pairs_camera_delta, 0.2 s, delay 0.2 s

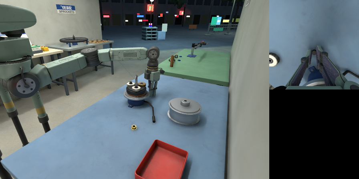R 104 19 923, 0 90 43, 48 37 -79, 13. Base. Camera 1234, 0 -90 -43

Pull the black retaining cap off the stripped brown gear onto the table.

position x=+1 y=+1 z=+0 grip=+42
